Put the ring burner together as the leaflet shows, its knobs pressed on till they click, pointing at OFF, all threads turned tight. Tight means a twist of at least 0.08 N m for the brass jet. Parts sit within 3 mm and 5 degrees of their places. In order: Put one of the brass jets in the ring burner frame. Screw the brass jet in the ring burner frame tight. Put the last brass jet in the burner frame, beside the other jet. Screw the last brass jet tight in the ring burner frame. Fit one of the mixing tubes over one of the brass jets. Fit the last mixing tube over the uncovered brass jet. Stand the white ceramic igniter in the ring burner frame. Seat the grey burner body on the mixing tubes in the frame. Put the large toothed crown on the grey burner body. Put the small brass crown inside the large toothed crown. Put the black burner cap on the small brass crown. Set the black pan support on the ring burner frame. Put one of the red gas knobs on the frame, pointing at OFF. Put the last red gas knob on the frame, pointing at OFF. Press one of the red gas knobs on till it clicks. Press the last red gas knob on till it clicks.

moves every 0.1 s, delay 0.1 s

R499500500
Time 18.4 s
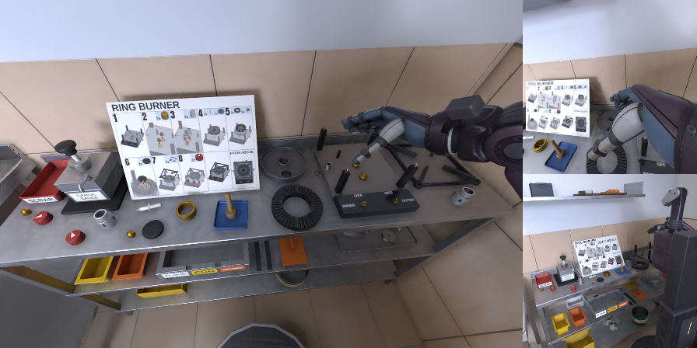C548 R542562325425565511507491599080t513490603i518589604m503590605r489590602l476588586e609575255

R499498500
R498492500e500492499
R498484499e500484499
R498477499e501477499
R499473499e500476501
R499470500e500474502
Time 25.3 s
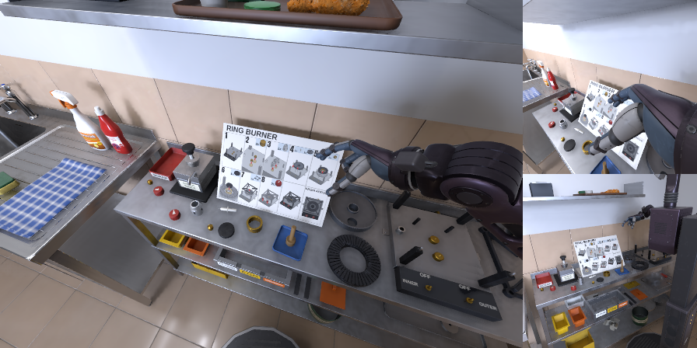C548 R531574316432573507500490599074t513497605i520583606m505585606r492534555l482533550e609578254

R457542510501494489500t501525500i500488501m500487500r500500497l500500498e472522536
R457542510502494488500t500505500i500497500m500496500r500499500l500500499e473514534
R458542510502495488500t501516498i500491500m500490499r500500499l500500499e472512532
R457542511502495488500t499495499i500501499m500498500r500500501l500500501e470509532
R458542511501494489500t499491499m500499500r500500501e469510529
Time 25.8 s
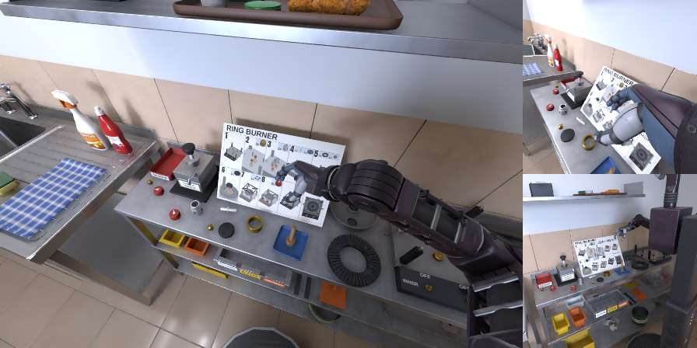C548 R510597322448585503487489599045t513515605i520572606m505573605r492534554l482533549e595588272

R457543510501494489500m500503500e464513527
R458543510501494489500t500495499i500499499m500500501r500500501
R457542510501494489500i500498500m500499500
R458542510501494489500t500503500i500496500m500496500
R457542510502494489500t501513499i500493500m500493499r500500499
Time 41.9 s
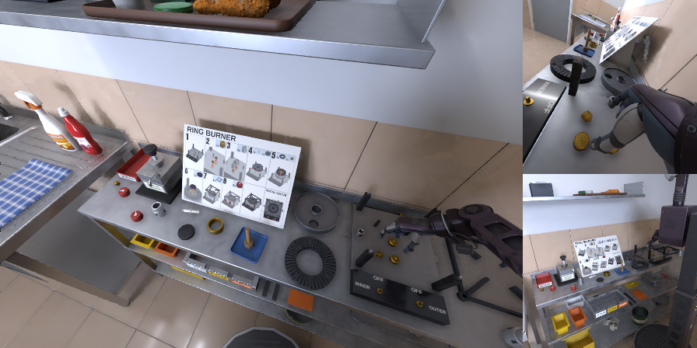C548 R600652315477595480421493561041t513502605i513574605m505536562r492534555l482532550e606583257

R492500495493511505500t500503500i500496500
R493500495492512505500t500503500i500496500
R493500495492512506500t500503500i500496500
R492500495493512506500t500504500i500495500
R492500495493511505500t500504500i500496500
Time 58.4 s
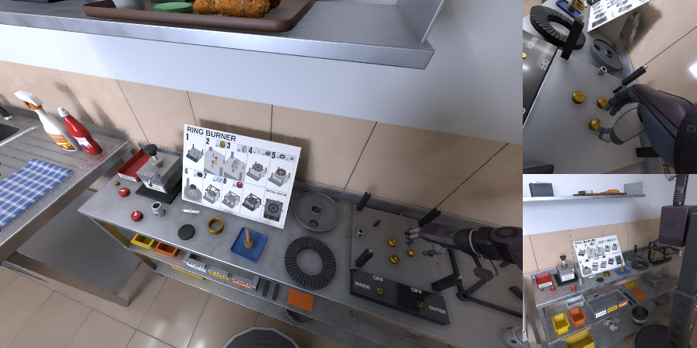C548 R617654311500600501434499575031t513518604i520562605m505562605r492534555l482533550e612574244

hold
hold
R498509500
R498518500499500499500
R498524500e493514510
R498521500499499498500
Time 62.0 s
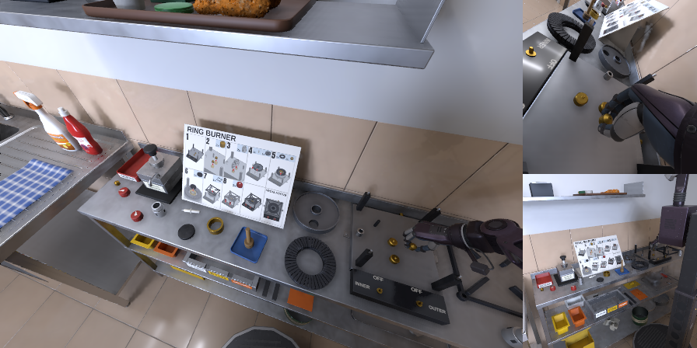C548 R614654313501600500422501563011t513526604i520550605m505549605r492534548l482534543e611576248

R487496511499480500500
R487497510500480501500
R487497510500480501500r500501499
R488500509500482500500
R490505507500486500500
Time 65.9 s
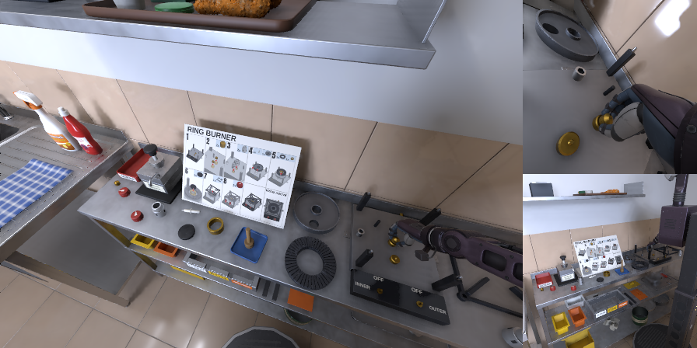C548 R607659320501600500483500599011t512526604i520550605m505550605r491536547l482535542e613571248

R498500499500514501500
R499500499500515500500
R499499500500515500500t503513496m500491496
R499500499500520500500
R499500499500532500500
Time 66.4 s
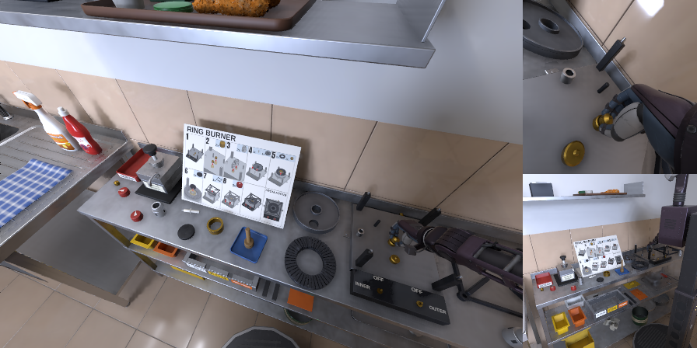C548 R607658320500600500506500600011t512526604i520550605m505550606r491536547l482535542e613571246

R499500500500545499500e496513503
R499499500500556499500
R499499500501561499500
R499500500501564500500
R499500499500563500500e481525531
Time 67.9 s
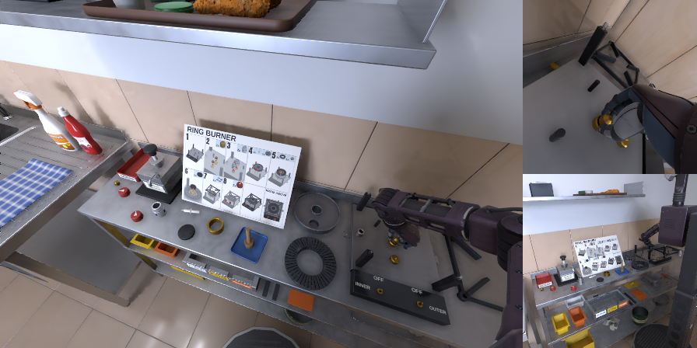C548 R607659320500600500593500462012t512525604i520550605m505550605r491536547l482535542e599573277

R499499499500500500500t501496500i500505500m500504500
hold
Rt500499500i500503500m500503500
Rm500503500r500500501l500499501
Rm500503500r500498505l500498504
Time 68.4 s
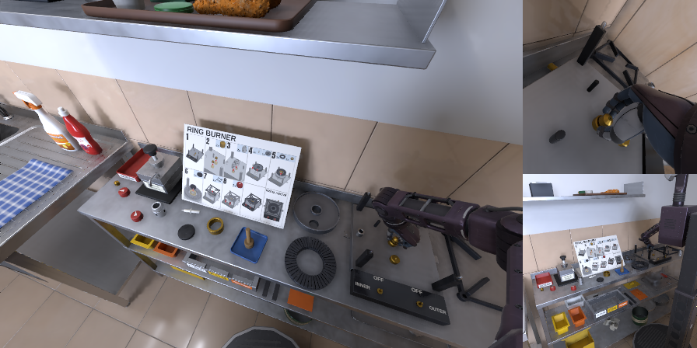C548 R607659320500600500592500462021t513521604i520556605m505554605r491536547l482535542e598573277

R498499500r500499504l501497504e499496502
R498498500500499500500r501498504l501499505e499494504
R498498500500492500500r500499504e501491502
R499499499500483500500r500499504
R500500499500467500500r500500502l500500502
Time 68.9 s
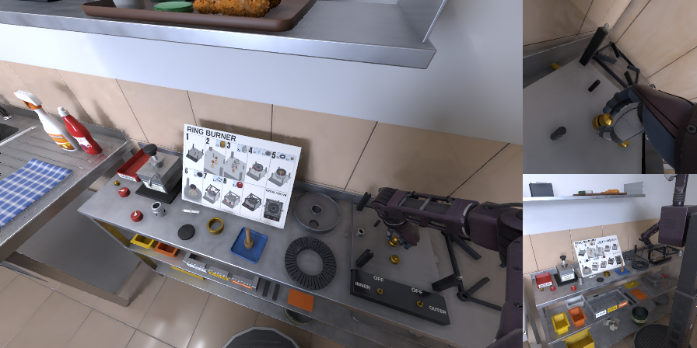C548 R607658320500600500594500467022t513522604i520556605m505557606r492533553l482533548e598572278

R500500499500454500500r500500501
R499499499500446500500
R498499499500444500500e522495464
R498499499501444500500
R499499499501443500500
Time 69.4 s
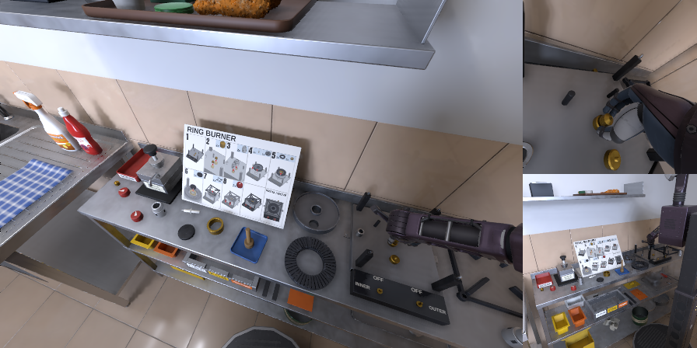C548 R607659320500600499591500542022t513522604i520556605m505557606r492533555l482533550e606568268

R500499499500444500500
R500499499500443500500
R500499500500443500500
R500500499500443501500
R500499501501444501500
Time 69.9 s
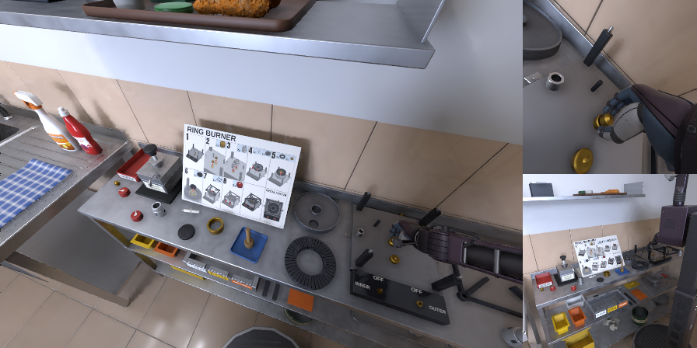C548 R606659320501600499530501596022t513522604i520556605m505557606r492533555l482533550e612565254

R500498502501443501500e494495518
R499498502501443500500
R498500498499443500500e490518518
R498499498499444500500e487527520
R499500497499445500500t500505500i500495500m500494500
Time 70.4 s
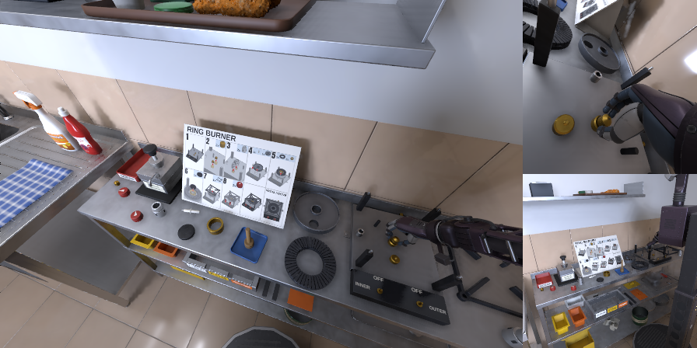C548 R607658320500600501434500575022t513522604i520556605m505557606r492533555l482533550e609565261

R499500498499453500500
R497499499499463501500i500495500
R498498499499478500500t500501500i500499500m500499499
R498498499t500506498i499498499m500497498l500500499
Rt501512496i499496498m500495497r500500498l500500498
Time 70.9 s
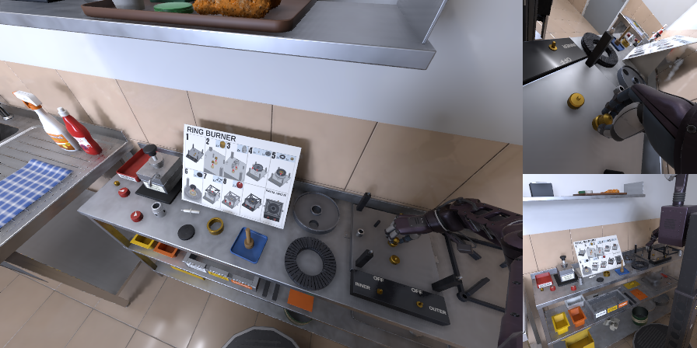C548 R607659320500600500403500524015t513525605i520552605m505552605r492533555l482533550e601576272

Rt501514495i499494497m500494497l501500498
Rt500511496i499495498m500495498r500500497l501501498
Rt500508498i499496499l501501498
Rm500496499r500500498
Rt500509498r500500498l500500498
R498498499r500500498
hold
Rr500501498l500500498
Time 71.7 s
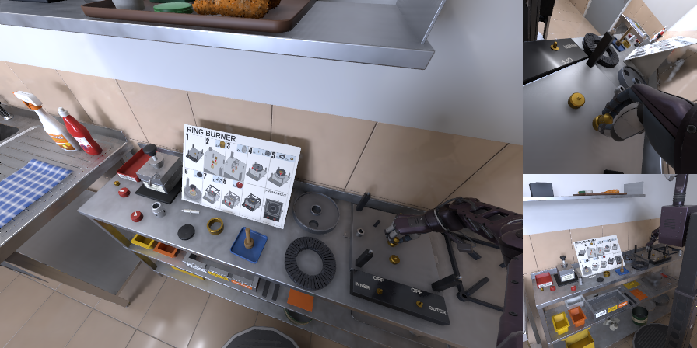C548 R607659320500600500403500523013t513526604i520551605m506551605r492533550l482534545e600576273

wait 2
R498498499500511500500t500512496m499495498r500501499l500501499
R498498499500525500500
R498498499501542500500t500513496i500495499r500501499
R498498499501554500500t501513496m500495498
R498497500501561500500r499501499
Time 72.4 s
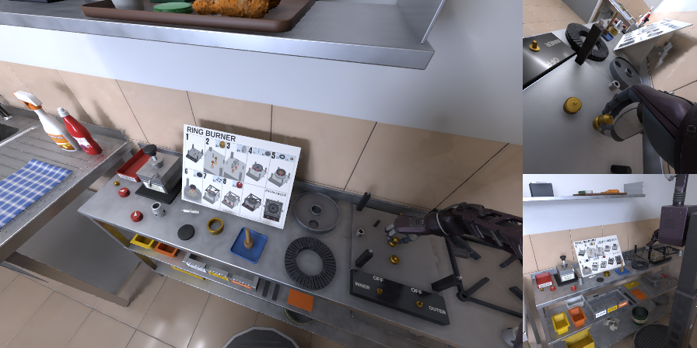C548 R606659320500600499413501549012t512526604i520551605m505551605r492535548l482535543e605572266

R498498500500563500500t502514495m500494498
R498498501501564500500t503516495i498494498m500493497
R498497501501564500500t504517494m500492497e502483501
R498497501501563500500e500495502
R499498500500564500500t504518494e498509503
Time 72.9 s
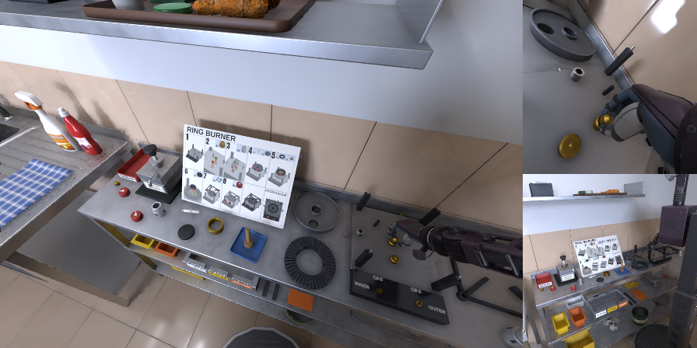C548 R606659320499600501495499600011t511526604i520550605m505550605r491536547l482535543e611562256

R499498500499563499500e495517507
R499498500499563499500
R499498500499563500500
R498498500500564500500e481512536
R499498500500563499500t503516494i499492497
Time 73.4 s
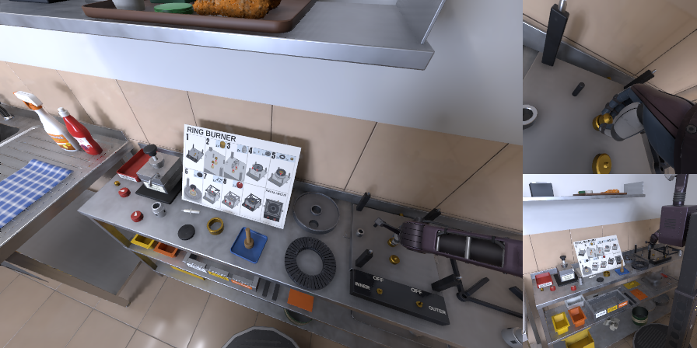C548 R607659320500600500577500564011t512527604i520551605m505551606r491536547l482535543e608568262

R498498500500561499500e475507540
R498498500499552500500e477502534
R498498500500539500500t502511496i499495498m500495497e481497527
Rt500504499i499498499m500498499
R499498500500504499500t500499500i500501500m500501500
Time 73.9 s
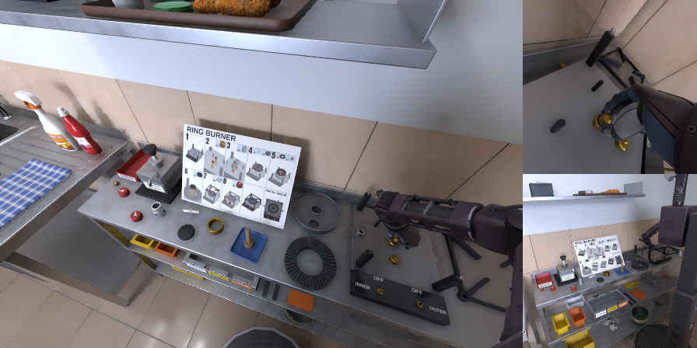C548 R606659319500600500597500475011t513527604i521551605m505551606r491536547l482535543e599570277

R499498499500490500500t500496500i500503500m500503500
R499498499500480500500t500495500i500504500m500504500
R500499499500464500500e514490484
R499500499500448500500t500498500m500503500r500500501l500500501
R499500499500439500500e526497459
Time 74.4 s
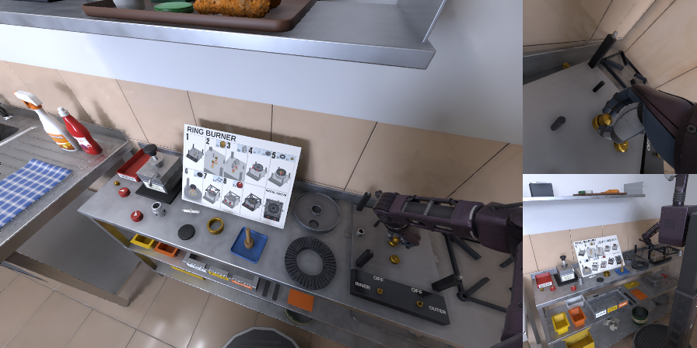C548 R607658320500600500599500487020t512522604i521555605m505555606r491536547l482535543e600569276

R498500499500437500500i499501500r500498505l501498504
R500499499501437500500r500499503l500499503e523500452
R499499499501436500500l501498503
R499499499501435500500r500500502l501499502e513490469
R499499500500436500500l501499502
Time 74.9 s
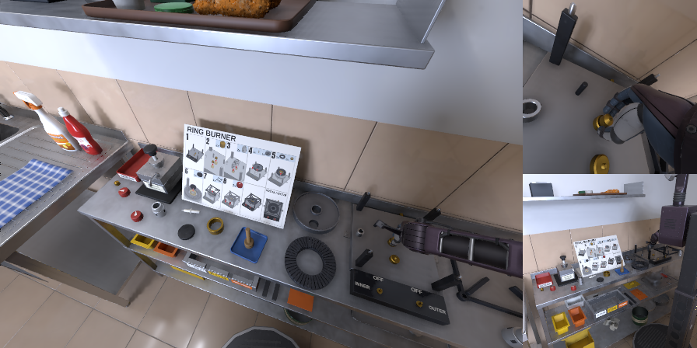C548 R606659320500600500564500577022t512522604i520557605m505557606r491534551l482533547e610567258

R500499500500436500500
R500499501500436500500r500500502l500500501
R500498501501436501500l500500501e493502518
R499497501500436501500r500500502e491517518
R499500497499437500500l500500501
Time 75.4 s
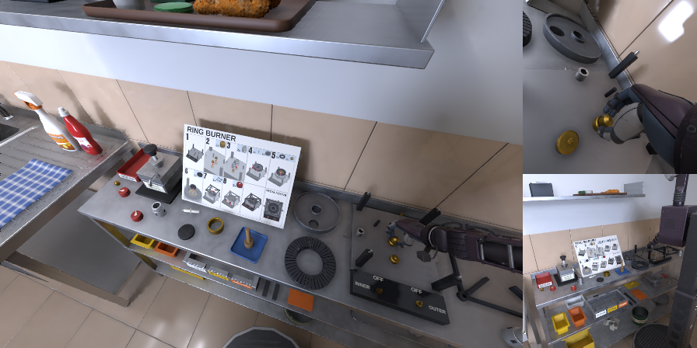C548 R606658321501600501465499594023t512521604i520557605m505557606r491534554l482532549e611563258

R499500497499439500500t500505500i500495500m500494499
R498500498499448500500
R497499500499461500500i500495500
R497499500499478500500t500504500i500497500m500497500
Rt500503499m500499500
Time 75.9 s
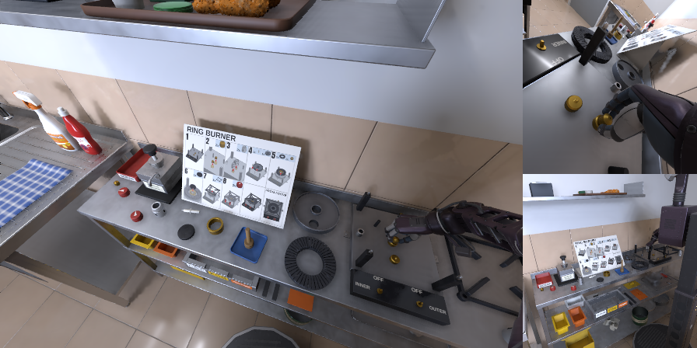C548 R607658320501600500405500531015t513525604i520553605m505552605r491534555l482532550e602574271

Rt501510497i499496499m500497499r500500499l501501499
Rt501517494i499493497m500494497r500500498l501501498
R498499499t501517494i499493497m500493497
R498499499500506500500t501517494i499492497m499492497r500500498l501500498
R498498499500517500500r500500498l501500498
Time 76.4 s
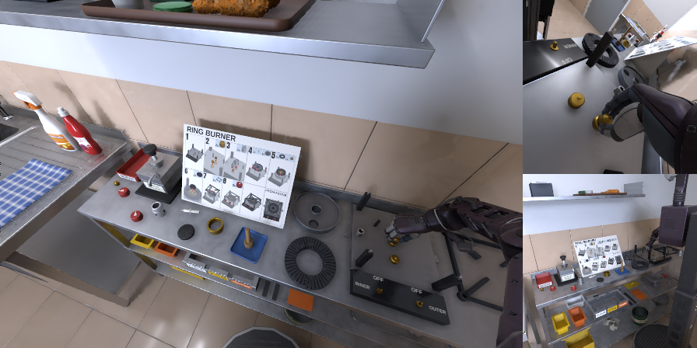C548 R607658320500600500403500524012t513526604i520551605m506551604r491534553l482533548e600575273

R498498499501533500500r500500498
R498498499501549500500t502517494m500493497r500500498l500500498
R498498499501558500500
R498498500500562500500r500500498l500500498
R498498500500563500500
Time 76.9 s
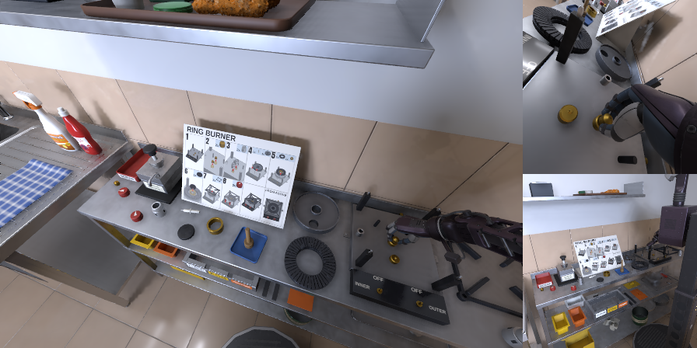C548 R606659320501600500431500572011t512526604i520550605m505550605r492534551l482533546e608568261

R497498501501564501500
R498498501502564500500r500501498l500501499e501491500
R498498501501564500500e499504501
R499498500499564500500e498516500
R499498500499563500500t505518494r500501499l500501499
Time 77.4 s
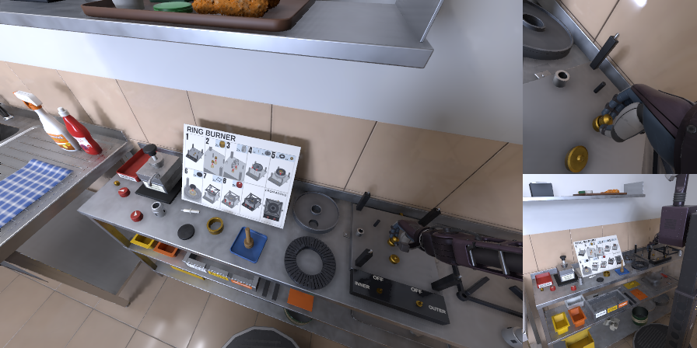C548 R606658320500600501516499599011t511526604i520550605m505550605r492535549l482534544e611562257

R499499499499563500500
R498498500500563499500
R498499500500563500500e479510538
R499499500500564500500
R498498500500558500500e475504539
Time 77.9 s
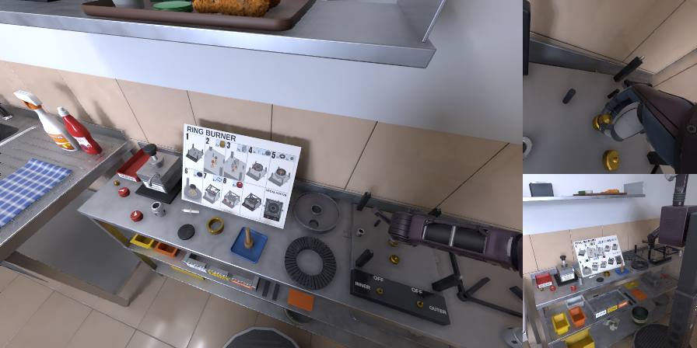C548 R606658319500600500596500528011t513527604i520551605m505551605r492536547l482535543e606570266

R498498500499547499500e478501531
R499498500500530499500t501508498i499495499m500496498e484497523
R499498500500512499500t499500500i500499500m500499500
R499498500500496500500t500497500i500502500m500502500
R499499500500485500500t500496500i500504500m500504500
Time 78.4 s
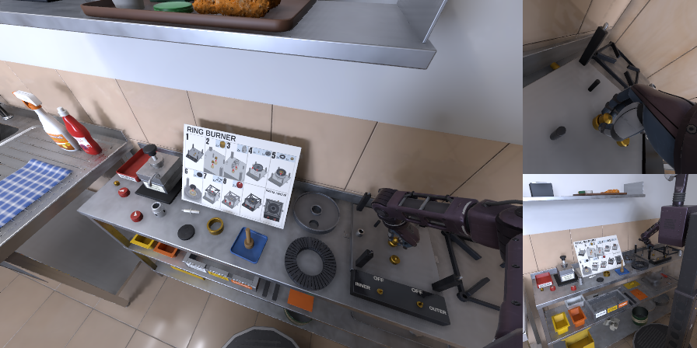C548 R607659319500600500593500464012t513527604i521552606m505551605r492536547l482535543e598570279

R499499500500472500500
R499500499500456500500
R499500498500443500500m500502500r500500501l500500501e524494465
R499499499500437500500r500497503l500499503
R499499499500436500500t500499500i499501500r500499505l501498504e524498454
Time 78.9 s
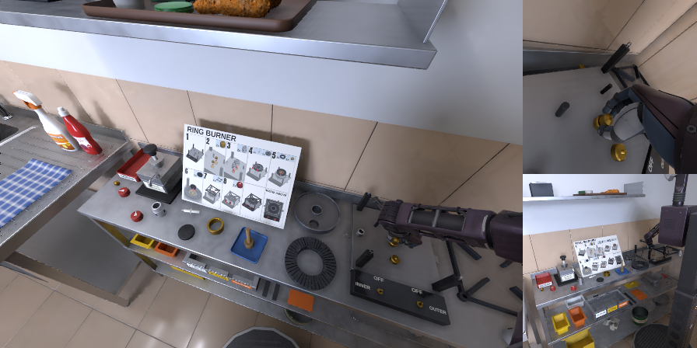C548 R607659320500600500600500506020t513523604i521556606m505555605r492536547l482535543e604568271

R499499499500436500500r500499503l501499504
R499499499501436500500r500500502l500500503
R499499499501436500500r500500502l500500502
R500500499500436500500
R500499500500436501500r500500502l500500501
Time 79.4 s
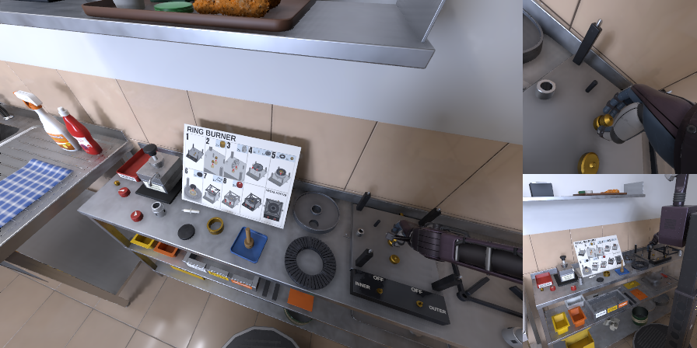C548 R606658320500600500546500589022t512522604i520557606m505557605r492534552l482534548e612566254

R500498502501436501500r500500502l500500501e494494519
R500497502501437500500e492508521
R499500498499437500500e488521520
R499500498499437500500e482529527
R499500498499443500500t500505500i500494500m500495500
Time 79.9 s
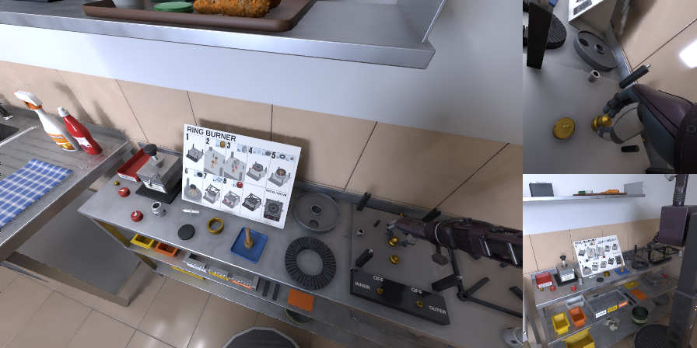C548 R607658320501600501438500579023t513521604i520557606m505557605r492534555l482533549e609566260

R498500498499454500500
R497499499499470500500m500495500
R497498499499485500500
R498498499t500506499i500496499m500498499
Rt501513496i499493497m500495497r500500498l501500498
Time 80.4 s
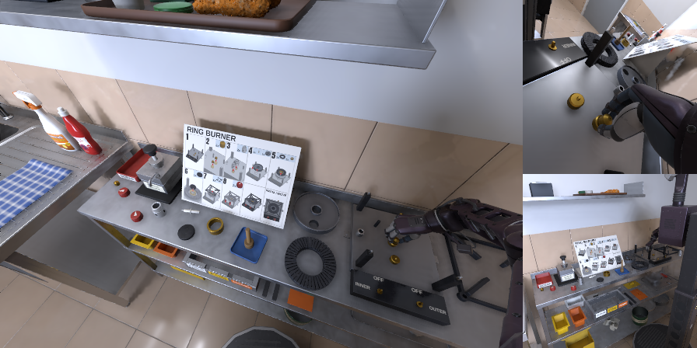C548 R607659320500600500403500524015t513524605i520552606m505551605r492534555l482533549e601576272

Rt501518493i499491496m500493496
Rt501517494r500500497
Rt501517494i498491497m500492497l500500498
R498498499500506500500r500500498
R498498499500517500500m500493497r500500498l500500498
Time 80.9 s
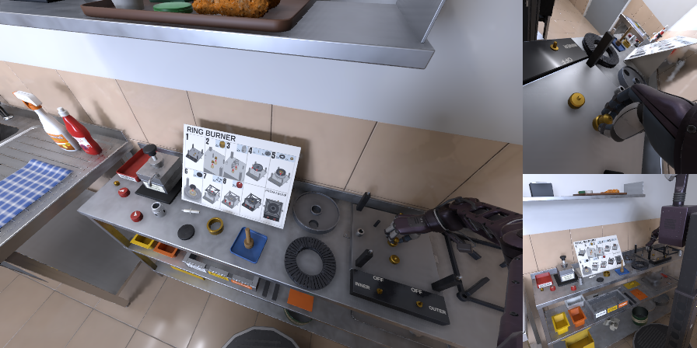C548 R606659320500600500403500524011t513526604i520550605m505550604r492534552l482533547e600576273

R499499499501533500500t501518494r500500498
R499499499501548500500
R499498499501559500500t502518494m499493497r500500498l500501498
R499498500500563500500
R498498500500563500500
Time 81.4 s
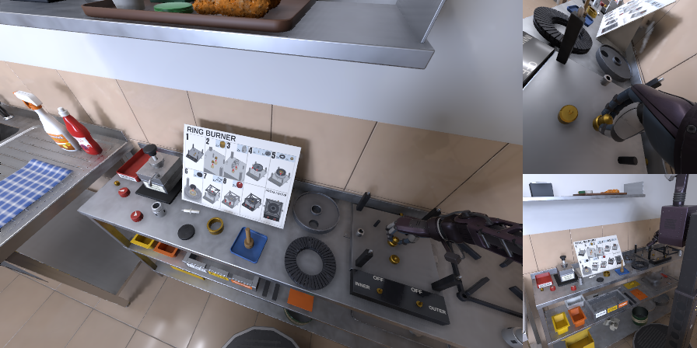C548 R606659320500600500431500572011t511526604i520550605m505551605r492534550l482534545e609569261

R498498501501563500500t504517494r500501499l500501499
R499498501502564500500e501490500
R499498501501563500500e500505498
R499499500499563500500e498518499
R499499499499563500500t504518494r499501499
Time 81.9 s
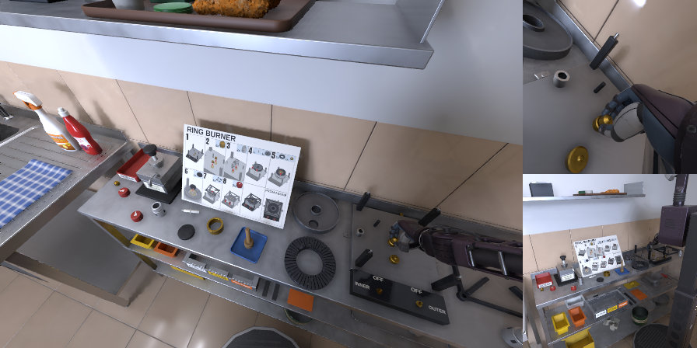C548 R606659320500600501526499596011t512526604i519549605m505550605r492534548l482535543e611563256

R499499499499564500500
R498499500499564500500
R498499500499563499500e479510538
R498499500500564499500
R498498499500557499500e476505537
